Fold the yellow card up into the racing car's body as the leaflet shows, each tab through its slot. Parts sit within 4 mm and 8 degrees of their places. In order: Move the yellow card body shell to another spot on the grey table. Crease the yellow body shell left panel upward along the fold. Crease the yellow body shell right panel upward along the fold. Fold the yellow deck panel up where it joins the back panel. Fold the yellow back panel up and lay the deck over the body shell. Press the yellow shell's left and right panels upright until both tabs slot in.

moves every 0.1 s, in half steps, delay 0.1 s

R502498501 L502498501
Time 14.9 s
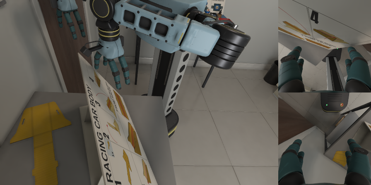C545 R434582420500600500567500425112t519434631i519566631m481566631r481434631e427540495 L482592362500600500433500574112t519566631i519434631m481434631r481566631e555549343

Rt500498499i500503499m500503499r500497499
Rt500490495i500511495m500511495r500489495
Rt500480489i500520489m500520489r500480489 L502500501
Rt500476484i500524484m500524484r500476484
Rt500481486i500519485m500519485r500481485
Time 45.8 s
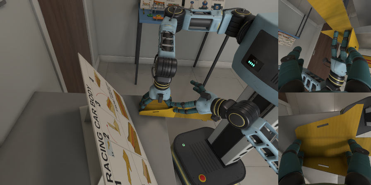C545 R529639365500600500600500495112t519434631i519566631m481566631r481434631e544570439 L555618363449546573433532433112t518566631i519434631m481434631r481566631e635612268

Rm500498502 L500532447
R501506502t499502501i500497502 L511528443
R501504502r500503501 L523520444t500499500
L524508458t500501499
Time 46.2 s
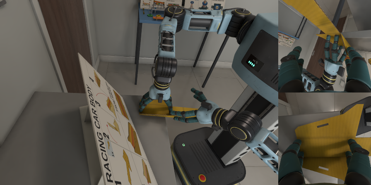C545 R529639365500600500600500495112t518434631i519566631m481566632r481434631e544570439 L556623354449546573433532433112t518564632i519434631m481434631r481566631e642607263

Rt500501500i500497501 Lt501502499
hold
R501504502m500498500r500502500 Lt500502500
Lt500501500
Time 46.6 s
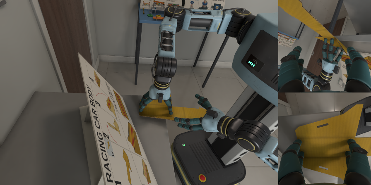C545 R529639365500600500600500495112t518434631i519566631m481566632r481434631e544570439 L558624350449546573433532433112t519566631i519434631m481434631r481566631e645605261

Rm500497500
hold
R501504502500506500500 L505500503496504501500t500488500i500512500m500512500r500488500
R501504504500520500500r500501501 L509500506491510502500
R499504506500534500500 L514500509487518505500t500490500i500511500m500511500r500489500e481488494
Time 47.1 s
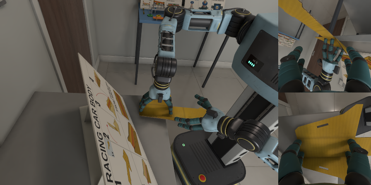C545 R529639365500600500599500489112t518434631i519566631m481565631r481434631e544570439 L559624350451547573430529434095t519555632i519444632m481444632r481556632e644605261

R499504506500542500500e500500500 L516500510485522505500t500490499i500510499m500510499r500490499
R496504507500546500500m500499501 L518498510482522506500t500490500i500511500m500511500r500489500
R496504507500546500500 L520498513482522506500t500490500i500511500m500511500r500489500
R498504508500546500500i500498500 L521498515482522506500t500489500i500512500m500512500r500488500
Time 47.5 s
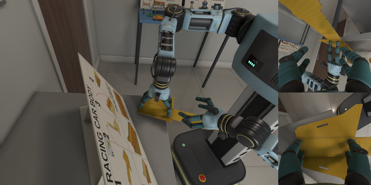C545 R528639366500600500593500464112t518434631i519566631m481566631r481434631e545570440 L562624352459553574422521441072t519544632i519456631m481456631r481544631e641603260

R499504506500546500500 L521500515483524504500t500497500i500506500m500506500r500495500
R499504506500546500500t501501501 L519500515483524504500t500487499i500520498m500520498r500480498
R497504505500546500500 L521502517483522504500t500497500i500505500m500505500r500495500
R499504506500546500500m500499500e500498502 L520506519482522506500t500486498i500520497m500520497r500480497
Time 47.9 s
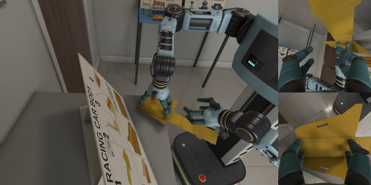C545 R527639367500600500583500444112t519434631i519565631m481566631r481434631e545571440 L565624354466559574415514450049t519534631i519469631m481469631r481531631e637602260

R498504508500546500500 L519514523482522506500t500503500i500494500m500494500r500506500
R498504508500546500500i500499501 L519518525482522506500
R497504505500546500500r500501501 L518522529483522504500
R497504505500546500500t500502500i500499501 L519524531483522504500
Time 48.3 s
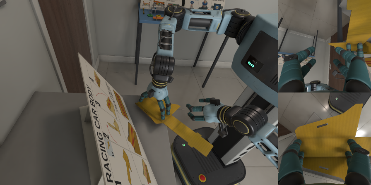C545 R527639367500600500566500425112t519434631i519566631m481566631r481434631e545570441 L569627358473565571409506460055t519536631i519465631m481465631r481535631e633604262

R499504506500546500500 L519528533485524505500
R499504506500538500500 L516524528487520505500
Rt500501500i500499500
Rr500500499
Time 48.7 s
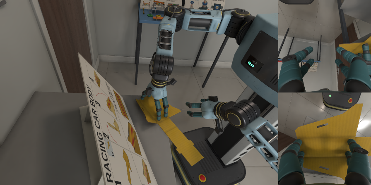C545 R526639368500600500548500412112t519435631i519566631m481566631r481435632e545571441 L571631362480570568404501471057t519537631i519463631m481463631r481537631e628606265

L502502500
hold
Rt500500501i500499501m500499501r500499500
R501506502 L500512502
R501508502 L497534503
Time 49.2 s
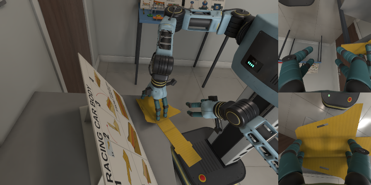C545 R526639368500600500547500412112t519434631i519566631m481566631r481434631e545571441 L571632362480570568404500471058t519537631i519463631m481463631r481537631e628606265

R501510502 L494550507500498500500
L490552510
L480540514
Rt500500499 L473528518
